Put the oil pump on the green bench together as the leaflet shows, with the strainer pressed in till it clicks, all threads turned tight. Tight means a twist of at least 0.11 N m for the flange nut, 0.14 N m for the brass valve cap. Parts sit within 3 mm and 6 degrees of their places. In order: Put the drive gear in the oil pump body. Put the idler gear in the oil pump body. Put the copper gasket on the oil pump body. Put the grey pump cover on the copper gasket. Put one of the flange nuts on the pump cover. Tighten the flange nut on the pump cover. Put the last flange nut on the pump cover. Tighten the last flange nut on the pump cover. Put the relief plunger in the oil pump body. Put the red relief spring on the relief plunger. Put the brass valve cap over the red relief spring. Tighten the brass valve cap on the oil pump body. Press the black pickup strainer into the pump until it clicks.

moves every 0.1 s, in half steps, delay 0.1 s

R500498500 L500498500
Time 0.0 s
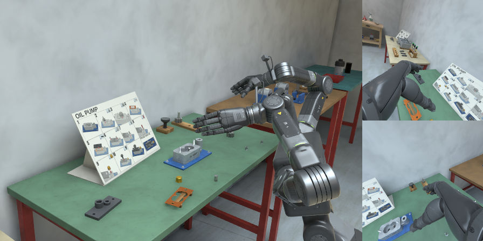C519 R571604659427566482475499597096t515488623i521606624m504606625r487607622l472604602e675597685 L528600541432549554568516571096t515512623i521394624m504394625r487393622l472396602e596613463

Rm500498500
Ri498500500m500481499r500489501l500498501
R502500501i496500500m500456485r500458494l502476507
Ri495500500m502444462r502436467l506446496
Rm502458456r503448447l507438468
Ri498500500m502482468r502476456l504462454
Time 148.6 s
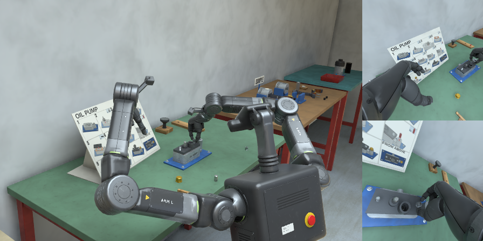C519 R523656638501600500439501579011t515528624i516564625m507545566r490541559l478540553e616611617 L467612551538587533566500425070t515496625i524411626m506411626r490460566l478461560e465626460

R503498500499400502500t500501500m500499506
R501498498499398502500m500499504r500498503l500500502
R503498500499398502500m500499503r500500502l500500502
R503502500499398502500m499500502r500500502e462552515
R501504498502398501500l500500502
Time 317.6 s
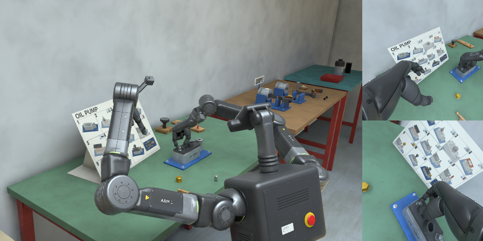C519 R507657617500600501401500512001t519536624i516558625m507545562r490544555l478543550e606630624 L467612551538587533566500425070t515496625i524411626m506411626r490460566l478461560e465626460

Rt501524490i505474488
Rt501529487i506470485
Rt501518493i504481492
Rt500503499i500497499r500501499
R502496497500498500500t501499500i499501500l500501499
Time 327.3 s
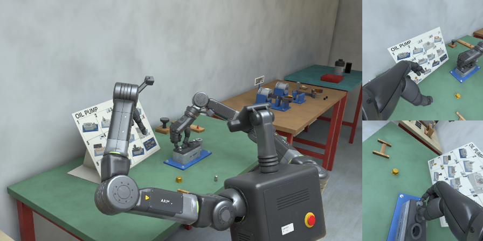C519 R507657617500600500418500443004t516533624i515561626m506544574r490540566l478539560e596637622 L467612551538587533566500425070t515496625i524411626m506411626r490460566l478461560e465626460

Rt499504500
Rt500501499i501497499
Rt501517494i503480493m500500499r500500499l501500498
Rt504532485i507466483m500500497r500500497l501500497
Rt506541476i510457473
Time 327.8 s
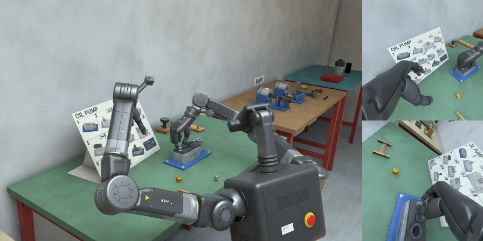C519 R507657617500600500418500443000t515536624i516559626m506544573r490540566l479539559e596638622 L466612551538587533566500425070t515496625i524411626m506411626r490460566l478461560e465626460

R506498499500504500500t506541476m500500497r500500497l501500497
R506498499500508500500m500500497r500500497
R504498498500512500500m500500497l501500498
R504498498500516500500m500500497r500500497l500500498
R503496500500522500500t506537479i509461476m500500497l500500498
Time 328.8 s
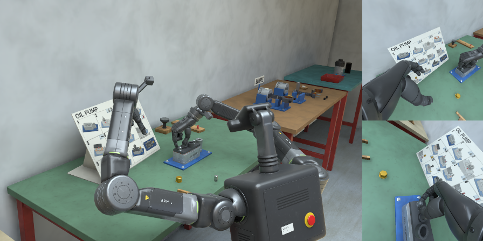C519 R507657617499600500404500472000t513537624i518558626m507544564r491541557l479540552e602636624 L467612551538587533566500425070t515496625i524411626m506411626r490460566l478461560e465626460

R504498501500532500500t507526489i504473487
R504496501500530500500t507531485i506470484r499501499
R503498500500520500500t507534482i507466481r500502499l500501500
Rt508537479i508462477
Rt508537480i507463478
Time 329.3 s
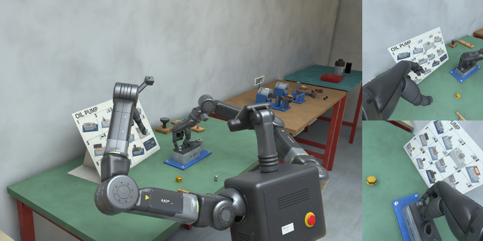C519 R507657617500600500400500495000t514537624i516558625m507545563r490542556l478541551e606633624 L467612551538587533566500425070t515496625i524411626m506411626r490460566l478461560e465626460

Rt508533483i507466481
R503496500500502500500
R504496501500514500500
R504496501500526500500
R503496500500534500500
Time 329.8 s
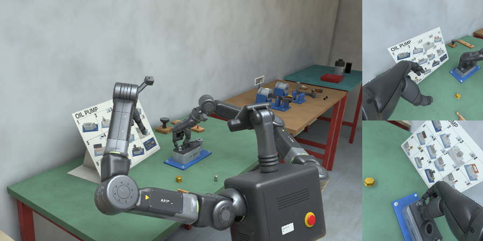C519 R507657617500600500400500501000t515537624i516558625m507545563r490543556l478542551e606632624 L466612551538587533566500425070t515496625i524411626m506411626r490460566l478461560e465626460

R503496500500536500500t507536481i508465480e501472491
R503496500500536500500
R503496500502534501500
R503496500502520501500
R503496500500508500500t508538479i508463478
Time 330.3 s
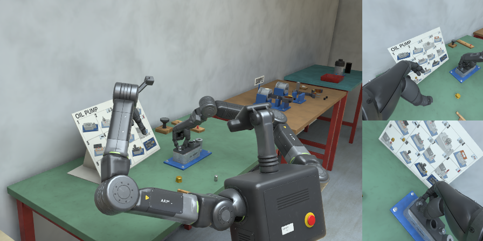C519 R507657617500600500405499531000t515537624i516558625m507545563r490543556l478542551e607626623 L467612551538587533566500425070t515496625i524411626m506411626r490460566l478461560e465626460

hold
hold
R503496500500514500500
R503496500500528500500
R503496500500534500500
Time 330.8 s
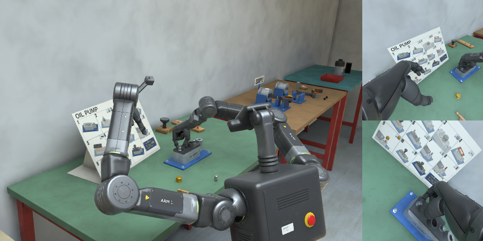C519 R507657617500600500408500539000t516537624i516558625m507545563r490543556l478542551e607625622 L467612551538587533566500425070t515496625i524411626m506411626r490460566l478461560e465626460

R503498500500536500500
R503496500500536500500t507539477i508462476
R502496501500534500500t508541475i509460474
R502496501503522500500
R502496501
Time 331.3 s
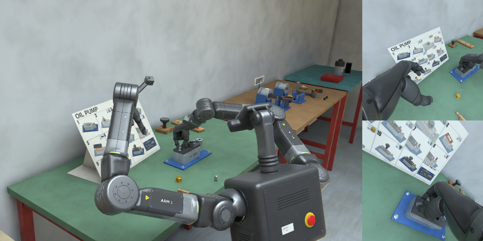C519 R508657617500600500424500565000t515537624i516558625m507545563r490543556l478542551e604620619 L467612551538587533566500425070t515496625i524411626m506411626r490460566l478461560e465626460

R502496501500500500500
Re498498499
hold
hold
hold
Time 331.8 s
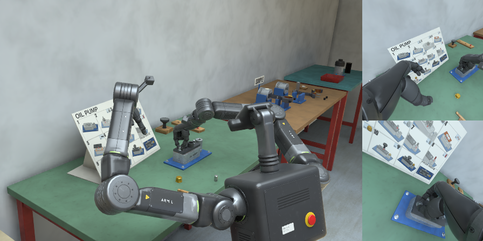C519 R508657617500600500424500566000t516537624i516558625m507545563r490543556l478542551e604619618 L467612551538587533566500425070t515496625i524411626m506411626r490460566l478461560e465626460

R502496501500514500500
R502496501500528500500
R502496501500536500500
R502496501500536500500e475480477
R502496501500536500500
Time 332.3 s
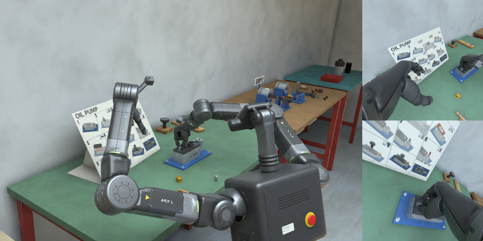C519 R508657617500600500439500579000t516537624i516558625m507545563r490543556l478542551e601618616 L467612551538587533566500425070t515496625i524411626m506411626r490460566l478461560e465626460

R502496501500534500500
R502496501502522501500
hold
hold
R502496504498514499500
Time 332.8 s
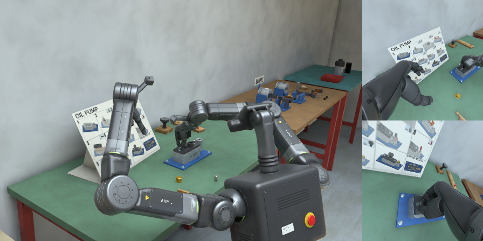C519 R508657616500600501455499589000t515537624i516558625m507545563r490543556l478542551e597615613 L467612551538587533566500425070t515496625i524411626m506411626r490460566l478461560e465626460

R502496504498528499500
R500496503500536500500
R503496502500536500500
R503496502500536500500
R503496502501534498500
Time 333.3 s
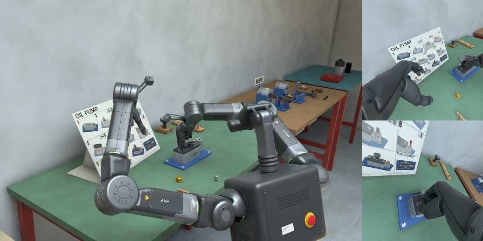C519 R508657616500600500479500598000t514537624i516557625m507545563r490543556l478542551e592614609 L466612551538587533566500425070t515496625i524411626m506411626r490460566l478461560e465626460

R503496502501522498500
Rt512541475i509461475
hold
hold
R503496502500510500500
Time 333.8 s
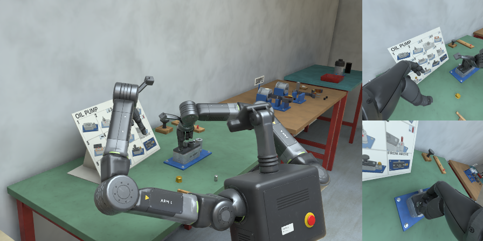C519 R508658616501600500491500600000t513537624i516557625m507545563r490543556l478542551e588614606 L467612551538587533566500425070t515496625i524411626m506411626r490460566l478461560e465626460

R503496502500522500500e479514492
R503496502500528500500
R503496502500528500500
R505496503500528500500t513542475
R505496503500526500500
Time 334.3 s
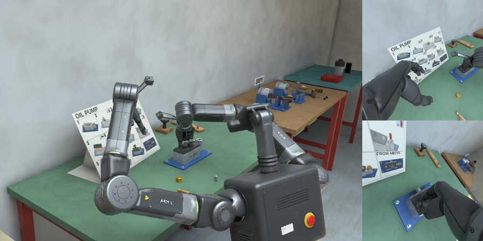C519 R507657616500600500511500599000t512537624i516557625m507545563r490543556l478542551e584615604 L466612551538587533566500425070t515496625i524411626m506411626r490460566l478461560e465626461

R505496503500518500500
hold
Rt515542474i509462476
hold
Rt512533484i506470484
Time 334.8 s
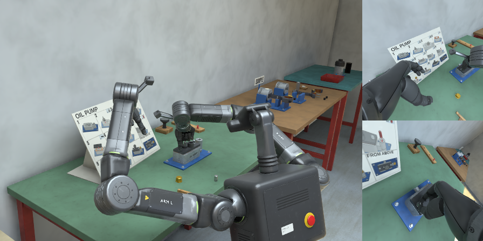C519 R507657616500600500520500598000t513537624i516557625m507545563r490543556l478542551e581616602 L467612551538587533566500425070t515496625i524411626m506411626r490460566l478461560e465626460

R505496503500498500500t504512496i502489496
R503496502500496500500t499500500i500501500
R503496502500490500500t500499500i500502500
R503494502498478499500t500499500i499502500
R503494502498446499500t501500499i500502500
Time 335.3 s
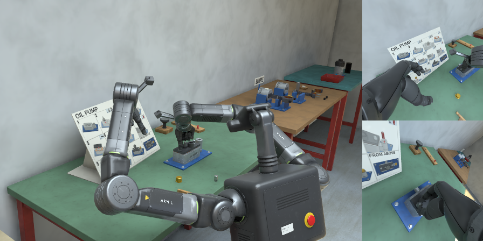C519 R508657617500600501515499599004t512533625i516559625m507545563r490543556l478542551e582616603 L466612551538587533566500425070t515496625i524411626m506411626r490460566l478461560e465626461

R503494500500412500500t501496499i499506500m500500502r500499501l500499501e566498549
R504494501499392502500t502495499i499505500r500499502l500500503
R506494499499388502500t502496500m500499507r500498506l500499503
R503500500500388500500t502499500m500497506r500499504l501497504
R501500498500388500500m499499507r500497504l501498505e552550547
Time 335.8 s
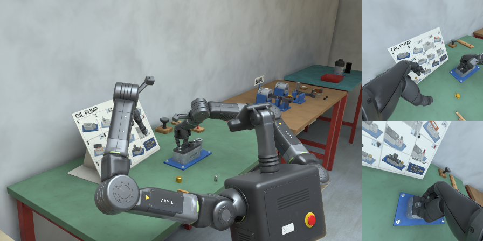C519 R508656617501600500438500578012t514527624i515564625m507544567r490541560l478541554e598618615 L467612551538587533566500425070t515496625i524411626m506411626r490460566l478461560e465626460

R501498498499390502500t501501500m499500505r500498503l500500503
R501496498499392502500r500499503l500501503
R501500498499392502500r500500502l500500502
R501502498499394502500m500500501r500500502
R501502498499392502500r500501502
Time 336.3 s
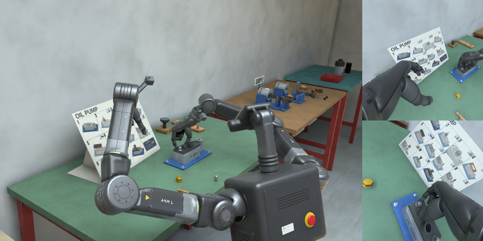C519 R507657617501600501400501493011t515528624i515565625m506543573r490539564l478539559e605632624 L467612551538587533566500425070t515496625i524411626m506411626r490460566l478461560e465626460

R501502498499392502500e429526476
R501502498499424502500
R503500500500468500500
R506502502500492500500t498499501
Rt497499501
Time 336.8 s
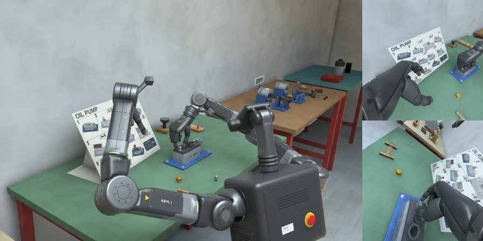C519 R507657616500600500423500436009t517529624i515565625m506543574r490540566l478539559e593639621 L466612551538587533566500425070t515496625i524411626m506411626r490460566l478461560e465626460

Rt496499501
Rt497500500
R500500503503502500500t497505500i500496500
R500500503504504498500t498505500
R500500503t498505500i500496500
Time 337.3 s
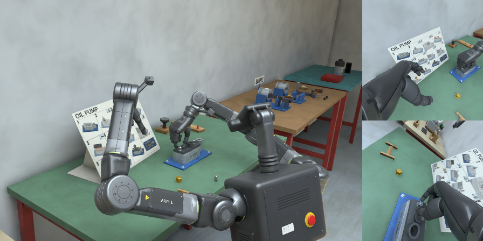C519 R507657617500600500423500436005t516533625i515563625m506543574r490540566l478539559e593639621 L467612551538587533566500425070t515496625i524411626m506411626r490460566l478461560e465626460

R503500502501500498500t499505500i500496500
R504498501t499500500i500496500
Rt500512496i502488496r500500499
Rt503527487i506473487m500500497r500500497l501500497
Rt503530486i506471486
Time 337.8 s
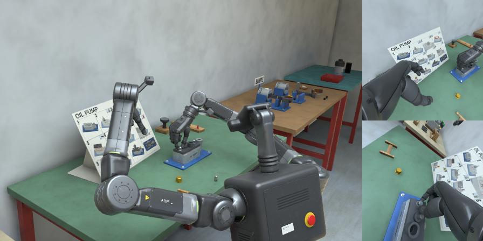C519 R507657617501600501423501436000t516537624i516560625m506543574r490540566l478539559e593638620 L466612551538587533566500425070t515496625i524411626m506411626r490460566l478461560e465626460

Rt502522491i504478491m500500497r500500497
Rt501520492i504480492m500500497r500500497l501501497
R504498498500504500500m500500497
R504498498500506500500t501520492m500500497r500500497
R504498498500510500500t502524490i503476489m500500497r500500497l500500498
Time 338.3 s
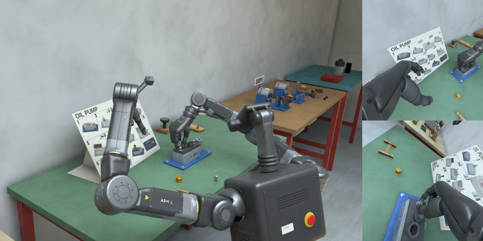C519 R507658617501600501422501438000t516537624i518560625m506543569r490540561l479540555e593638621 L466612551538587533566500425070t515496625i524411626m506411626r490460566l478461560e465626460

R504498498500516500500t502528487i503471486m500500497l500500498
R504498498500522500500t503532484i505468483m500500497r500501498l500500498
R503498500500526500500t503527487i505473487m500500497r500501498l500501498
R503498500500528500500t503520492i503480492m500500497
R503498500500532500500m500501498r499501498e524492507
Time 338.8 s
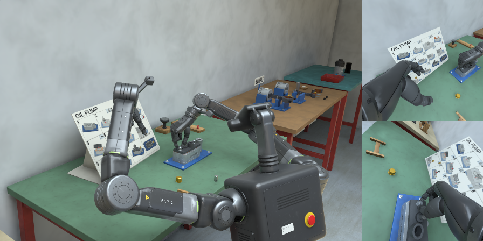C519 R507658617501600500412501452000t514538624i517559625m506544564r491541557l479541552e597639622 L467612551538587533566500425070t515496625i524411626m506411626r490460566l478461560e465626460

R503498500502532501500t504520492l500501499
R503498502502532501500t506524490i504477490r499502499
R503498502500532500500t508529487i506473487m500501500
R503498502500532500500t508529486i505472486
R503498500500522500500t507521492i501479491m500501499r500501499
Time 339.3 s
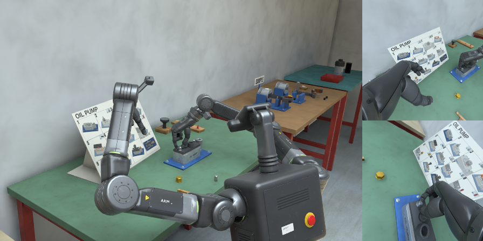C519 R507658617501600500402501479000t512538624i517559625m506545563r490543556l478542551e602636624 L466612551538587533566500425070t515496625i524411626m506411626r490460566l478461560e465626460

Rt508523490i504477490r500501500
R504496488t505520490i505476488
Rt506519489i506474485m500500501
Rt508523486i507469481
R505496496500488500500t504490506i499505502m500498513r500497510l501497509
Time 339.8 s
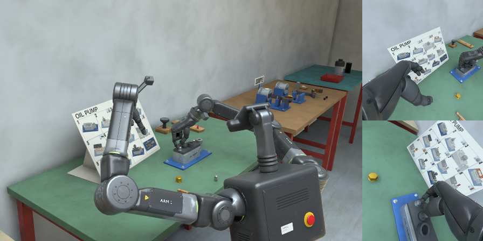C519 R507658618501600500401501487000t511553618i516554624m506545562r490543556l478542550e604635625 L466612551538587533566500425070t515496625i524411626m506411626r490460566l478461560e465626460

R504496501500478500500t504489507m500498512
R503496502499480502500t505493503i500498499
Rt506515492i504479490m500501500r500500501l500501500
Rt507530483i507467482m500500497r500500497l501500497
Rt506530483i507468482l501500497
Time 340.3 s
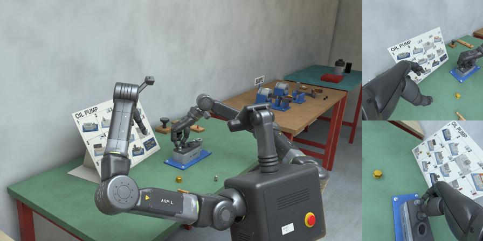C519 R507658619500600500403500476000t513549621i517554624m506544573r490540565l479539558e602637624 L467612551538587533566500425070t515496625i524411626m506411626r490460566l478461560e465626460

Rt502485504i499505502m500500502r500500502l500500502
R507496493501508498500t504477505i498512502m500500502r500500502e504486498
R509496487500518500500m500500502r500500502
R506494487500512500500t503487502i499509501m500500501r500500501l500500501
R503496495500494500500
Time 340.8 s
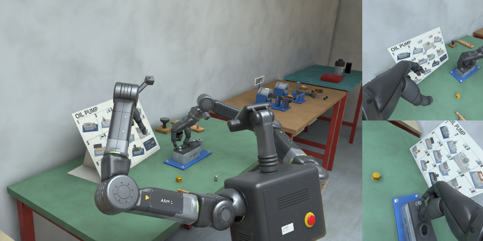C519 R507657617500600500401501484007t514531624i515563625m506544573r490540565l479539559e603635624 L467612551538587533566500425070t515496625i524411626m506411626r490460566l478461560e465626460

R501494498500466500500i500501500
R503496500500444500500t500500499
R503498500500434500500
R503500500500432500500
R503502500500452500500t499499501
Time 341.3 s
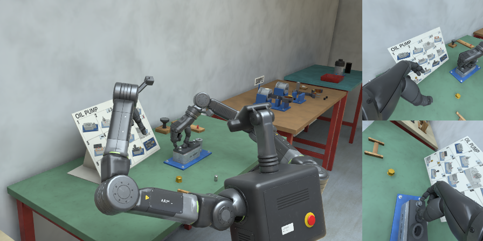C519 R507657617501600501415501447009t517530624i515565625m506544574r490540566l479539560e597638623 L466612551538587533566500425070t515496625i524411626m506411626r490460566l478461560e465626460

Rt498498501
Rt497498501
Rt496498500
Rt496500500i500498500
Rt497504500i500495500
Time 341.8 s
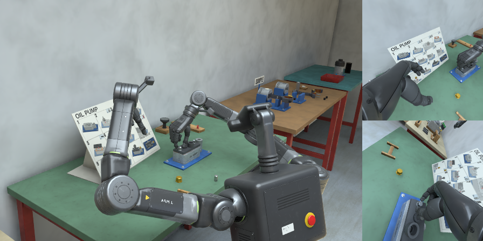C519 R507657617501600501425501434009t518530624i515565625m506544574r490540566l479539560e592638620 L467612551538587533566500425070t515496625i524411626m506411626r490460566l478461560e465626460

R502502504499502502500
R502502501499500502500t498504500i501495500
Rt499503500i500499500
Rt499503499i501494498
R504498501t502520492i504478491m500500498r500500498l500500498
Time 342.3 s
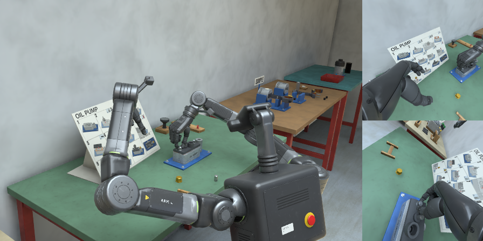C519 R507657617500600500425500434002t516535624i516561626m506544574r490540566l479539560e592639620 L466612551538587533566500425070t515496625i524411626m506411626r490460566l478461560e465626460

Rt503530485i506468484m500500497r500500497l501500497
Rt502524489i504474488m500500497
Rt501521491i502475489m500500497r500500497l501501497
Rt501521491i504474488m500500497r500500497
R503498500500504500500t501518493i503478491m500500497l500500498
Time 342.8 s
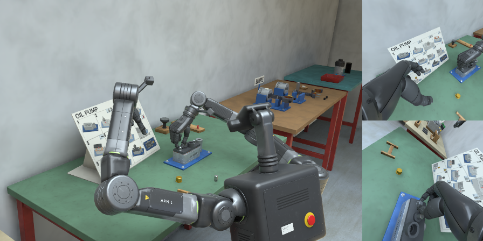C519 R507657617500600500425500434000t517538623i517560626m507544570r490540562l479540556e592639621 L466612551538587533566500425070t515496625i524411626m506411626r490460566l478461560e465626460

R504498498500506500500t502523490i504473487m500500497r500500497l500500498
R503498500500510500500t501518493i503479491m500500497l500500498
R503498500500516500500t501517493m500500497r500501497l500501498
R503498500500522500500t502517493i504480492m500500497l500501498e517494507
R504498501500526500500t503519492i504479491m500500497r500501498l500501498
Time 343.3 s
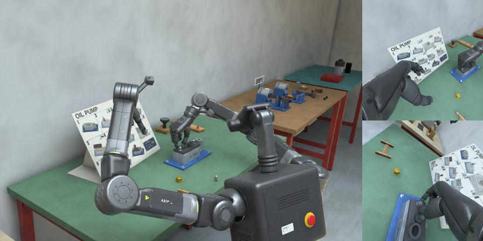C519 R507658617500600500419500442000t515537624i516559625m507544565r490541558l479540553e594639621 L467612551538587533566500425070t515496625i524411626m506411626r490460566l478461560e465626460

R504496501500530500500t504524489i505474488m500501498r500501499
R503498500500530500500t503520492i502478490m500501498r500501499l500501499
R503498500502528501500t505523490i504474488m500501499
R502496501502528501500t506524489i503474487r499501499
R503496500500528500500t506524490i501474488r499501499
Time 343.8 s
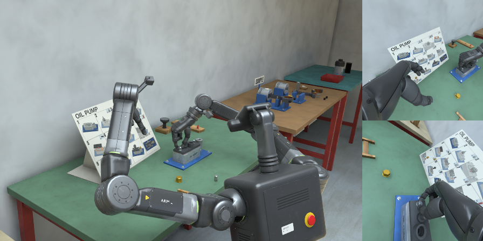C519 R507658617500600500407500464000t514537623i518559625m507545562r490542556l478542551e600638624 L467612551538587533566500425070t515496625i524411626m506411626r490460566l478461560e465626460

R503496502499530502500t508528486i505471485
R503498502499520502500t509533483i506468482r500501500e513488502
R503498502502510501500t511537479i507465479
R503496502t511540476i508462476
Rt512540476
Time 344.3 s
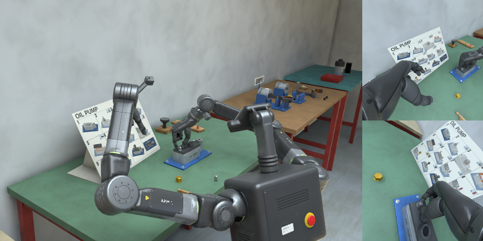C519 R507658617500600500402500480000t512537623i516558625m507545562r490543556l478542551e604635625 L467612551538587533566500425070t515496625i524411626m506411626r490460566l478461560e465626460

Ri508462476
R503496502500506500500
R503496502500516500500
R503496502500520500500
R503496502500522500500
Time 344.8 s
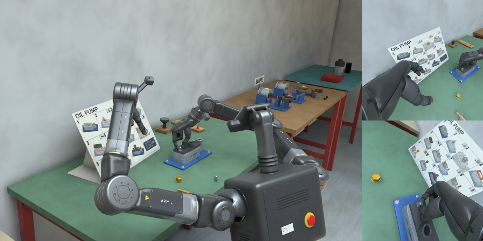C519 R507658617500600500401500487000t512538623i517558625m507545562r490543556l478542551e604635625 L466612551538587533566500425070t515496625i524411626m506411626r490460566l478461560e465626460

Rt514539476i508462476
R502496504502508501500
hold
hold
R503496490498486499500t506530481i508464476
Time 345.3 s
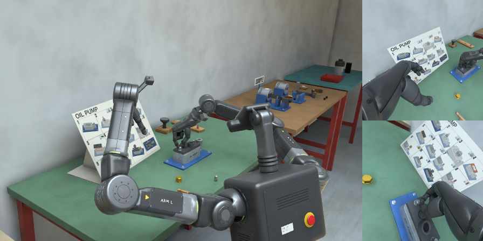C519 R507658619499600500400499497000t515546620i517554623m507545562r490543556l478542551e606633625 L466613552538587533566499425070t515496625i524411626m506411626r490460566l478461560e465626461

R503496495500476500500
R504498498500480500500t500495505i499506502m499498512r500497510l501497509
R504498498
Rt502496504
R502498497t503509496i502487495m500501502r500500501l500500501
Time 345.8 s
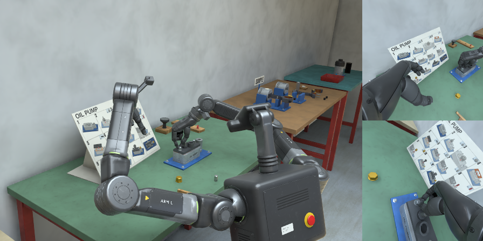C519 R507657619499600500401499486000t513544624i516558625m506543573r490540565l479539559e605635625 L467612551538587533566500425070t515496625i524411626m506411626r490460566l478461560e465626460

R502498497500500500500t504519491i504477491m500500498r500500498l500500498
R501498491500510500500t503511494i503485494m500500498r500500499l500500499
R503500485500518500500t502493500i500500499m500500501r500500501
R506496485500508500500t502482503i498509501l500500502
R505494486498488499500t503480504i498512502
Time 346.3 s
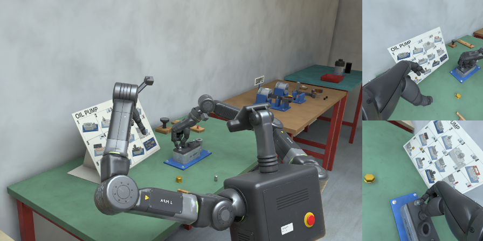C519 R507658619499600501400499494000t512546621i517555624m506543573r490540565l478539558e605634625 L466612551538587533566499425070t515496625i524411626m506411626r490460566l478461560e465626460

R503494490498458499500t504481503i498511501r500500501
R501496498500432500500t502492501
R502502501500420500500t500499500i500501500e448520483
R503502500500422500500i500499500
R503500500502450501500t497503500i500498500
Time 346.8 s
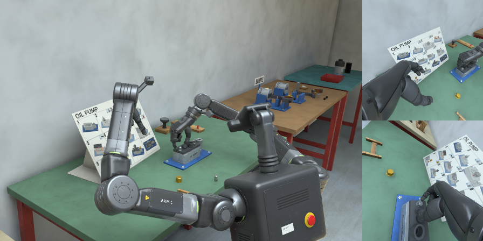C519 R507657617500600500415500447013t519527625i515566625m506544574r490540566l478539560e598638623 L466612551538587533566500425070t515496625i524411626m506411626r490460566l478461560e465626460

Rt494503500
Rt492503499
R500500503500500500500t491503499
Rt494503499i500498500
R502498504t497504500i501495500
